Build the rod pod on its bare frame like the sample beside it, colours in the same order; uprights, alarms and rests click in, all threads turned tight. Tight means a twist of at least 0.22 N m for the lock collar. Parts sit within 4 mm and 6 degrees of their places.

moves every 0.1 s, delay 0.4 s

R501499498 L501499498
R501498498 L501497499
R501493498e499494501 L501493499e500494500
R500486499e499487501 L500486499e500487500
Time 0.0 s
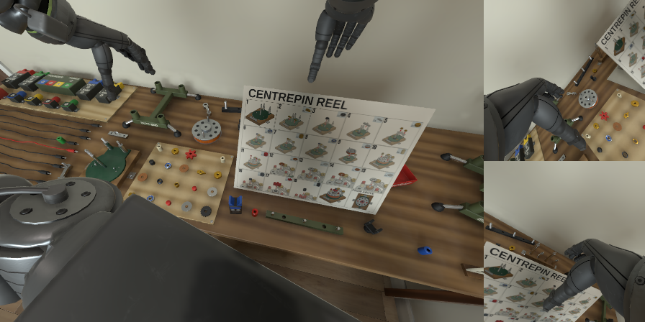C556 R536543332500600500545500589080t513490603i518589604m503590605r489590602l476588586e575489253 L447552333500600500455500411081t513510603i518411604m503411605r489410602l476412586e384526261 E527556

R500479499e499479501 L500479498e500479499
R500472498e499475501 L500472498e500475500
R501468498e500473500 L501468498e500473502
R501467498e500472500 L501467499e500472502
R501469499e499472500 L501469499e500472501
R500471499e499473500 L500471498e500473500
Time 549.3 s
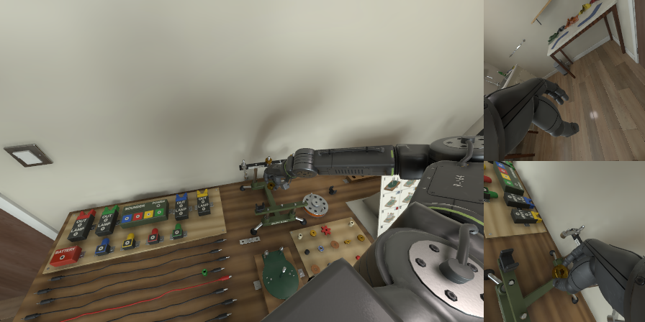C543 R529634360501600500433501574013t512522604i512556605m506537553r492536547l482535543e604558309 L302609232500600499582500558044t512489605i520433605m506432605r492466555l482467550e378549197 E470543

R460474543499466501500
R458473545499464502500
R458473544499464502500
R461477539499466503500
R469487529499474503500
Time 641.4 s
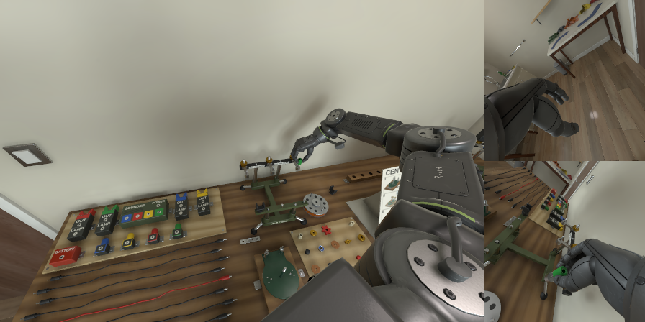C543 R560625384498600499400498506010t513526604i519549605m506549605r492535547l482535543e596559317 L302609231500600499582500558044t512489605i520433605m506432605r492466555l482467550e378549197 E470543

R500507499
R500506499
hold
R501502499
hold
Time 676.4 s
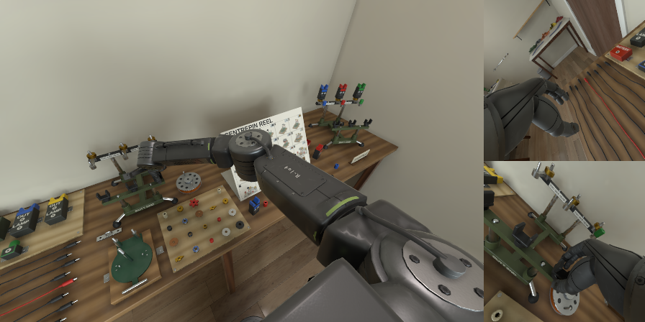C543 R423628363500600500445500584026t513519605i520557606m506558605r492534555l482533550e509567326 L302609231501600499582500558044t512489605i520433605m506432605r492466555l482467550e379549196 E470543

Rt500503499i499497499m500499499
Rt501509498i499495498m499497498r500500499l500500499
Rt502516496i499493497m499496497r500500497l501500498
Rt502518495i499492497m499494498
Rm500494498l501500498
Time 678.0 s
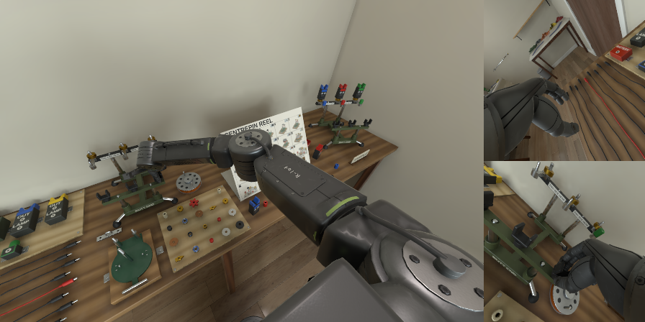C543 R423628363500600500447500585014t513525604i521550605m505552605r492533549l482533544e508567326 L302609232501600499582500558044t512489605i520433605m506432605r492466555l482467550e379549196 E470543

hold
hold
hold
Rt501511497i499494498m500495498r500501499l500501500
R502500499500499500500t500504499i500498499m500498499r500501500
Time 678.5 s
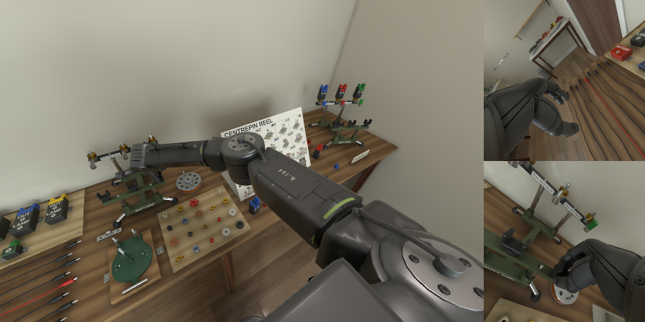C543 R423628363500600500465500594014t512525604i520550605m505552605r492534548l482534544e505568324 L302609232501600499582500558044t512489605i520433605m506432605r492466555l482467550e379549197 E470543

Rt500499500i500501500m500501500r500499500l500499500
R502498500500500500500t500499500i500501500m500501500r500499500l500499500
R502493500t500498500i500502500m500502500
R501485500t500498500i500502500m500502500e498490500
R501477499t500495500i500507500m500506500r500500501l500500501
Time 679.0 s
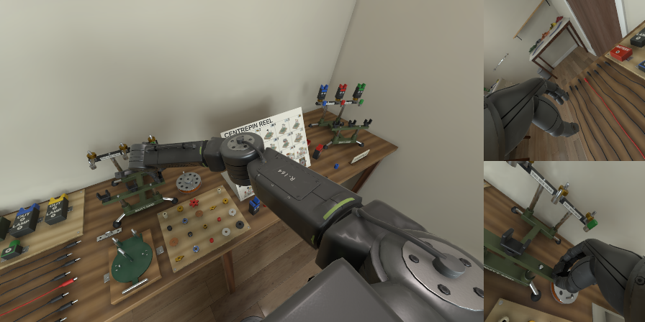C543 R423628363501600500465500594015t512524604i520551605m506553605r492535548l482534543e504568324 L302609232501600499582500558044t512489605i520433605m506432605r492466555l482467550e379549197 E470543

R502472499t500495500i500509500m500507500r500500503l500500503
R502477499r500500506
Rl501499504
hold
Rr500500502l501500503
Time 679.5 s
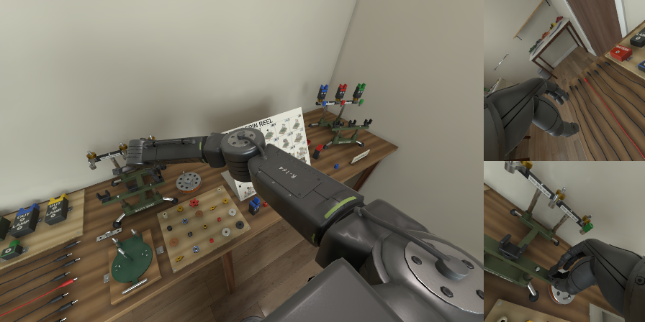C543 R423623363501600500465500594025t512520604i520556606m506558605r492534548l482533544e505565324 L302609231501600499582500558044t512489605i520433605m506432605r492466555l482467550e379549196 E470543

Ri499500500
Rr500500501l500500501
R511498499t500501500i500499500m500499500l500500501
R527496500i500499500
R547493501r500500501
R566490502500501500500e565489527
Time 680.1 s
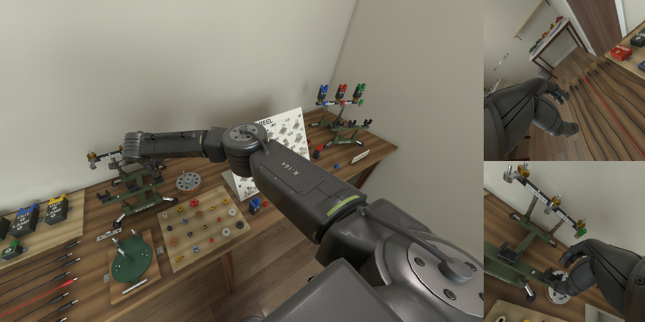C543 R423619363501600500465500594032t512517604i520562605m506562605r492534555l482533549e505562325 L302609231501600499582500558044t512489605i520433605m506432605r492466555l482467550e379549196 E470543

R579488503e576487525
R585487502e581485520
R587488502e582488512 Le499502504
R587488502e583491504
R586487502e582490497
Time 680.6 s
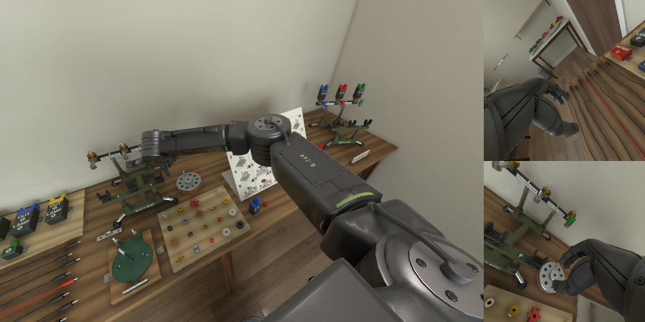C543 R438617363500600500465500594030t512518604i520561605m506561605r492534556l482533550e518561332 L302609232501600499582500558044t512489605i520433605m506432605r492466555l482467550e379549196 E470543

R587488502499501500500e581492489
R581489502e575494484
R571489501e564496480
R552492501e546497482
R531495500
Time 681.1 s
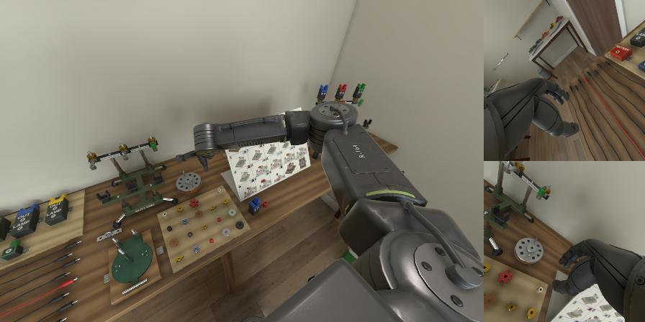C543 R472612365500600501466499594030t512518604i520561605m506561605r492534556l482533550e552556337 L302609231501600499582500558044t512489605i520433605m506432605r492466555l482467550e379549197 E470543

hold
hold
hold
hold
B500499500
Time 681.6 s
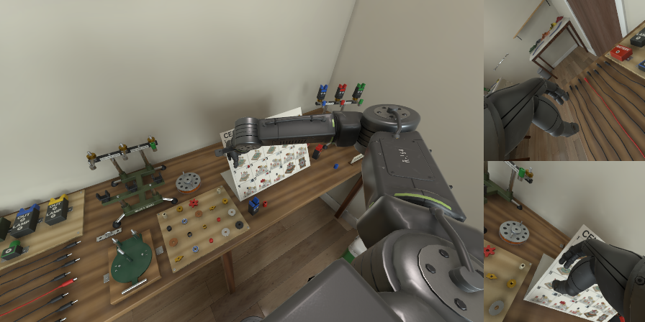C543 R494609366500600500467500594030t512518604i520561605m506561605r492534556l482533550e577554330 L302609231500600499582500558044t512489605i520433605m506432605r492466555l482467550e378549197 E470543

B500490500
B499475500
R504501502500500500500 B499459500
B499450500
B499449500
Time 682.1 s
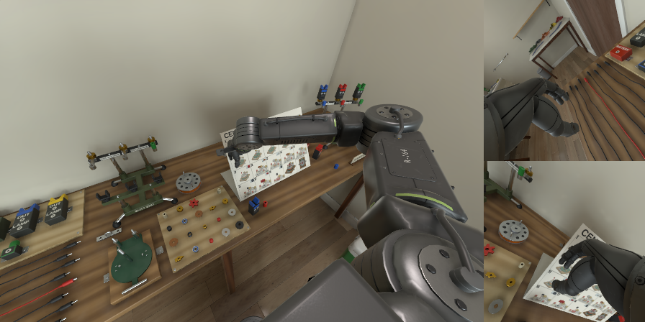C543 R495609366500600500467500594030t512518604i520561605m506561605r492534556l482533550e578554330 L302609232501600499582500558044t512489605i520433605m506432605r492466555l482467550e378549197 E470543

R502500500 B499457500
B499471500
hold
hold
hold
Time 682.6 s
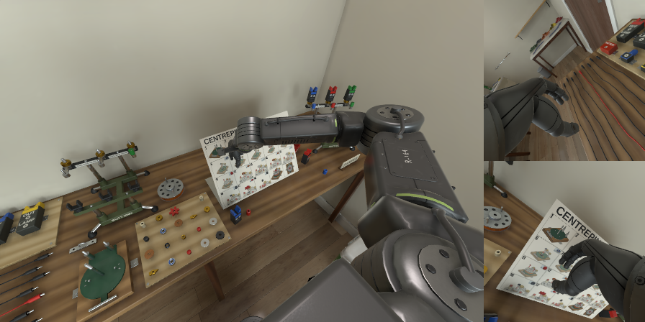C543 R495609366500600500467500594030t512518604i520561605m506561605r492534556l482533550e574554327 L302608232500600499582501558044t512489605i520433605m506432605r492466555l482467550e375549194 E470543

hold
hold
hold
hold
hold
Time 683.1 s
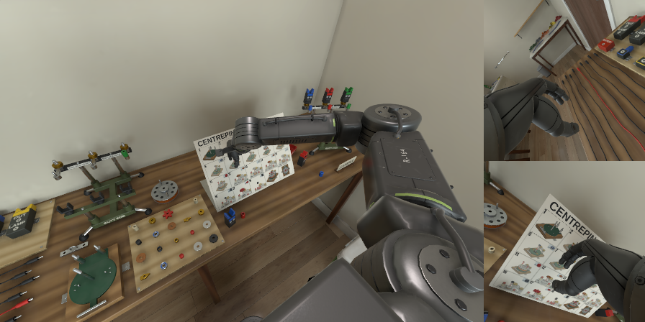C543 R495609366501600500467500594030t512518604i520561605m506561605r492534556l482533550e579554331 L302610232501600499582500558044t512489605i520433605m506432605r492466555l482467550e380549198 E470543

hold
hold
hold
hold
R517506505500505500500
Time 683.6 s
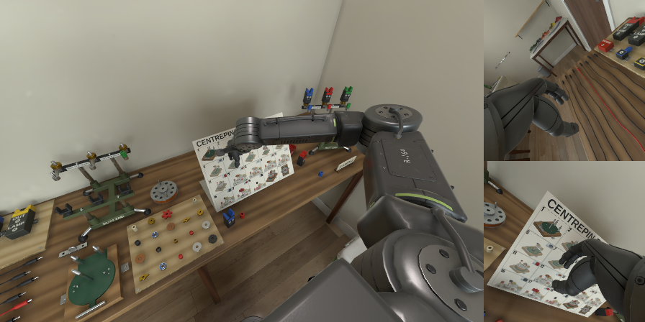C543 R495609366500600500467500594030t512518604i520561605m506561605r492534556l482533550e577554330 L302609231500600499582500558044t512489605i520433605m506432605r492466555l482467550e378549197 E470543

R533512510500510500500
R554520516500516500500
R568525520500520500500
R576528523500523500500
R579529524500524500500
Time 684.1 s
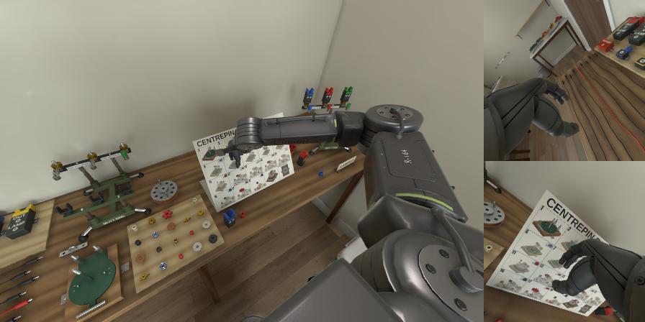C543 R497610366501600500469500595030t512518604i520561605m506561605r492534556l482533550e578554330 L302609231501600499582500558044t512489605i520433605m506432605r492466555l482467550e378549197 E470543

R579530525500524500500
R578529524501524500500
R578529524501524499500e519500484
R579529524501524499500
R579529525500524500500
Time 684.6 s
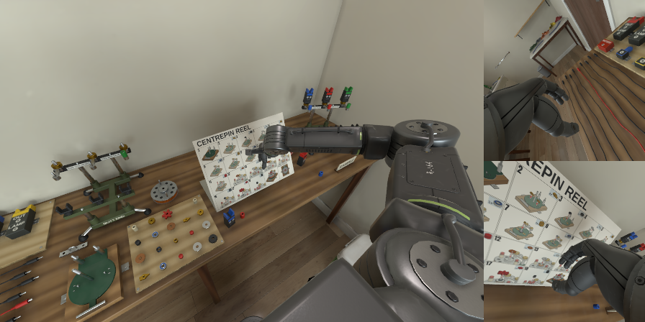C543 R524620375500600499498501600030t512518604i520561605m506561605r492534556l482533550e591558321 L302609231500600499582500558044t512489605i520433605m506432605r492466555l482467550e378549197 E470543

R579529524500524500500
R578529524500524500500
R578529524501524499500
R577530524501524499500
R575531524501523499500
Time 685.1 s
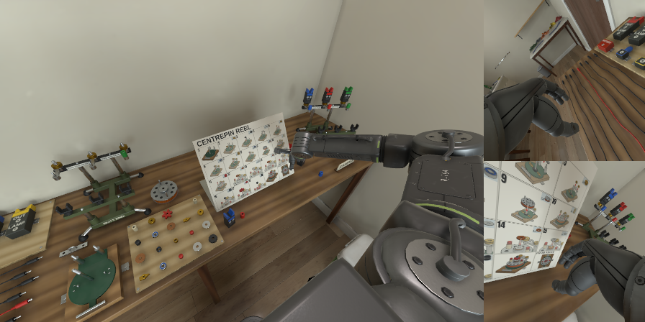C543 R556633386500600499531501595030t512518604i520561605m506561605r492534556l482533550e599559315 L302609232500600499582500558044t512489605i520433605m506432605r492466555l482467550e378549197 E470543

R563531520501520500500
R548529515501515500500e478516517
R528520509
R513510504501504499500
hold
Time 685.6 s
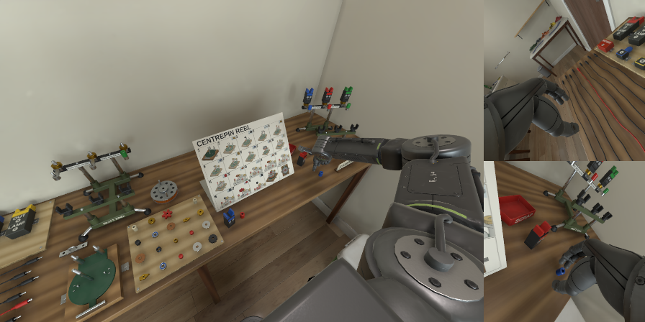C543 R588645396500600499561501579030t512518604i520561605m506561605r492534556l482533550e598562315 L302609232500600499582500558044t512489605i520433605m506432605r492466555l482467550e378549197 E470543

hold
hold
hold
hold
hold
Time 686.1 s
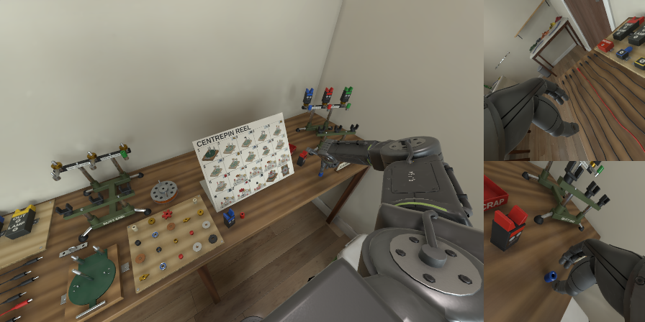C543 R598652399500600500569500572030t512518604i520561605m506561605r492534556l482533550e592567319 L302609231500600499582500558044t512489605i520433605m506432605r492466555l482467550e378549197 E470543

R498500499
hold
hold
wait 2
R500509499
R500517499
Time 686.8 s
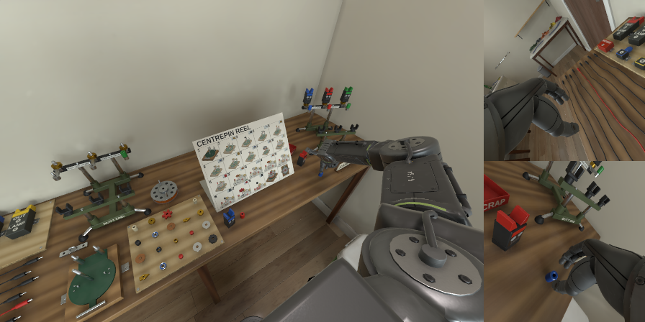C543 R597652399500600500569500572030t512518604i520561605m506561605r492534556l482533550e592567320 L302609232500600499582500558044t512489605i520433605m506432605r492466555l482467550e378549197 E470543

R501522499499500500500
R501519500
R500512499
R500506499
hold
hold
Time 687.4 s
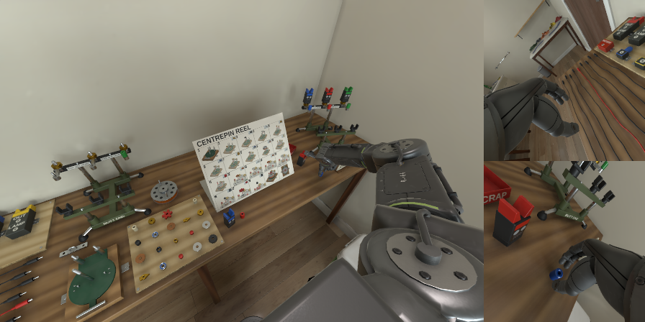C543 R597658399500600500569500572030t512518604i520561605m506561605r492534556l482533550e590569321 L302609232500600499582500558044t512489605i520433605m506432605r492466555l482467550e378549197 E470543

hold
Rt500502500i500497500m500497500
Rt500504500i500495500m500495500
Ri500495500m500495500
Rt500504500i500494500m500495500
Rt500503500i500494500m500495500
Rt500503500i500494500m500495500
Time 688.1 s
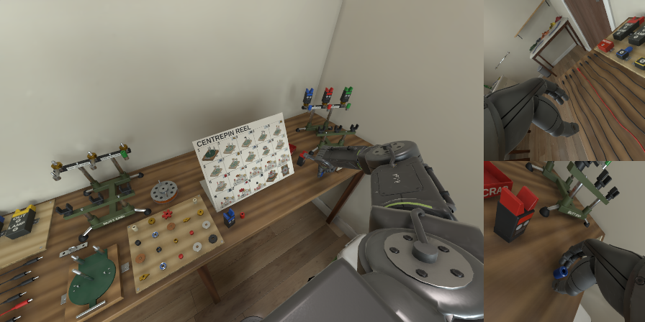C543 R597660399500600499569500572029t512518604i520560605m506560605r492534556l482533550e588571322 L302609232500600499582500558044t512489605i520433605m506432605r492466555l482467550e378549197 E470543

Rt500503500i500494500m500495500
Rt500504500i500494500m500495500
Rt500499500i500494500m500494500
Rt500504499i499498499m499498499r500500499
Rt501510498i499497498m499498498r500500498l500500498
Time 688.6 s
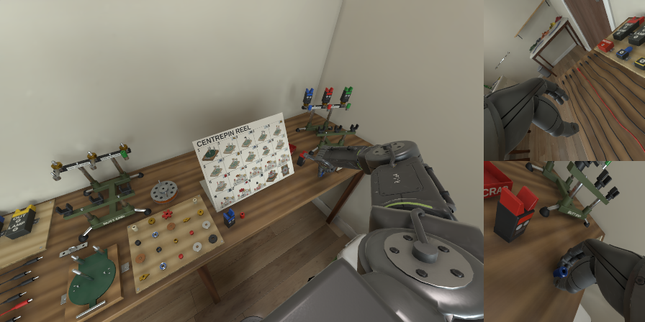C543 R597660399500600499569500572015t513524604i520551606m506552605r492534556l482533550e588571322 L302609232500600499582500558044t512489605i520433605m506432605r492466555l482467550e378549197 E470543

Rt502515495i499497497m499497497r500500497
Rt502513497i499495498l501500498
Rt501512497i499493498m500494498r500500498l501500498
Ri498492497r500500498
Ri498492497r500500498l500500498
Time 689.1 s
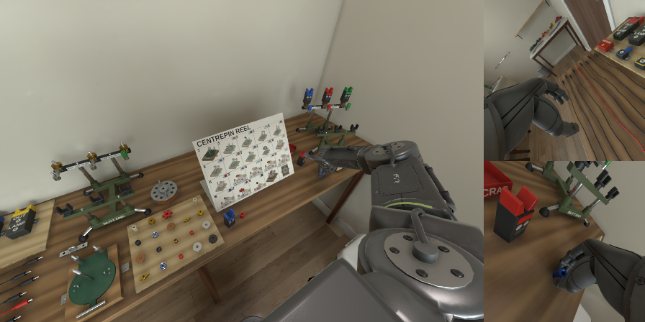C543 R597660399500600499569500572011t512524605i520547606m505548605r492534555l482533550e588571322 L302609232500600499582500558044t512489605i520433605m506432605r492466555l482467550e378549197 E470543

hold
Ri499493498m500494497r499500498l500500498
hold
R496495496500498501500r500500498l500500498
R488487492500494501500
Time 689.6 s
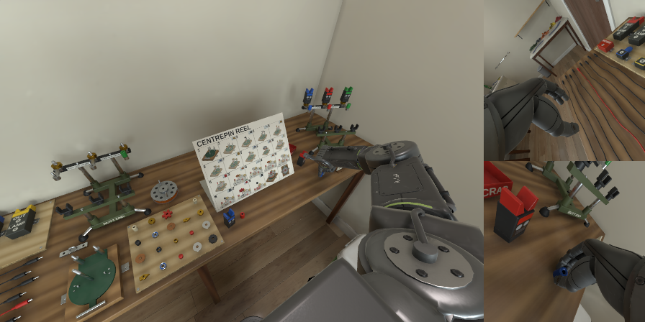C543 R597660399500600499569500572010t512526604i520547605m505548605r492534551l483533547e588571322 L302609232500600499582500558044t512489605i520433605m506432605r492466555l482467550e378549197 E470543

R473479484500488500500
R456475475500481500500r500501499l500501499
R442473467500475500500
R433473463500471501500
R430474461500470501500
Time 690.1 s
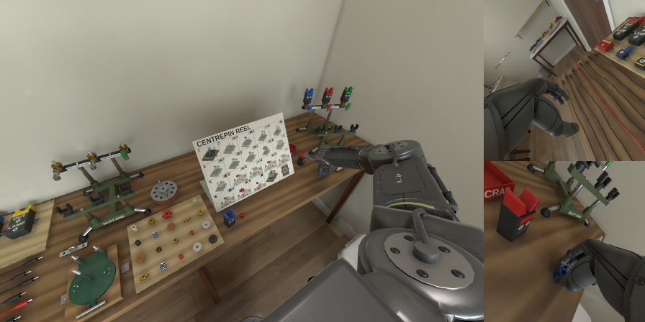C543 R596659399500600499567501574009t512525604i521547606m505548605r492534549l482533544e589570321 L302609231500600499582500558044t512489605i520433605m506432605r492466555l482467550e378549197 E470543

R430475460500470501500r499501499l500501500
R430475460500470501500
R430475460500469501500
R430475461500469501500
R430475461499469501500
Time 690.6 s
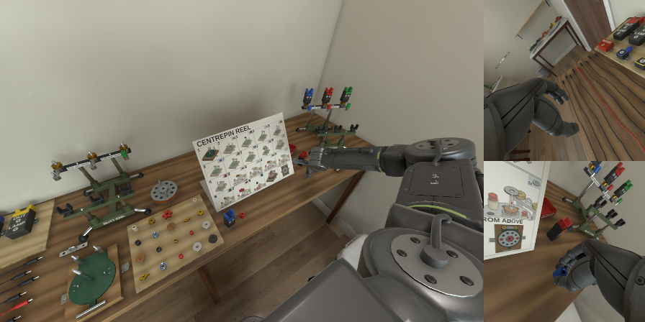C543 R574649387500600500540500592009t512525604i521547606m505548605r492534548l482534543e600562313 L302609232500600499582500558044t512489605i520433605m506432605r492466555l482467550e378549197 E470543

R430475461499469501500e494496509
R430475460499469501500
R435477463500471500500
R444480467499475500500
R459485476499482500500
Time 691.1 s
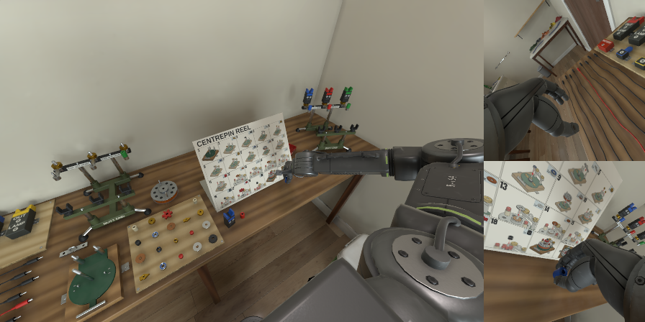C543 R545638371500600500498500600009t512525604i521547606m505548605r491535547l482535543e603560310 L302609232500600499582500558044t512489605i520433605m506432605r492466555l482467550e378549197 E470543

R477491486499489501500t502513496i498493497r500501500
hold
R498499498
hold
hold
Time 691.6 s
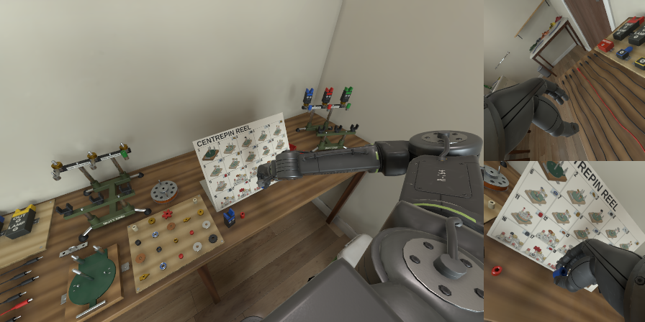C543 R520629357501600500461500592009t512525604i521547606m505548605r491535547l482535543e598560316 L302609232500600499582500558044t512489605i520433605m506432605r492466555l482467550e378549197 E470543

L507499507500508500500
L515499515500518500500
L526499524500529500500
L535499530500536500500
L543499532501540499500
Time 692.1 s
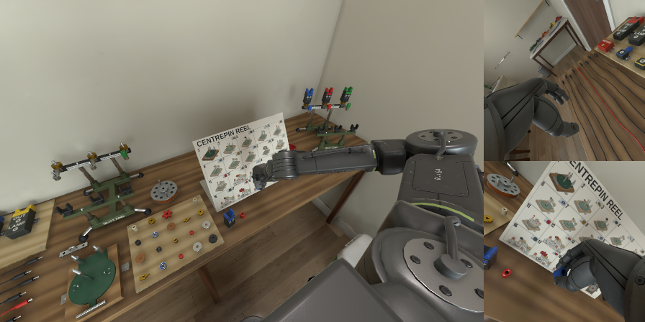C543 R517629355500600499457501590009t512525604i521547605m505548605r491536547l482535543e597560316 L302609232500600499582500558044t512489605i520433605m506432605r492466555l482467550e378549197 E470543

L549499533501542499500
L555499532501543499500
L560499530501543499500
L566499528501543499500
L571499526500543499500
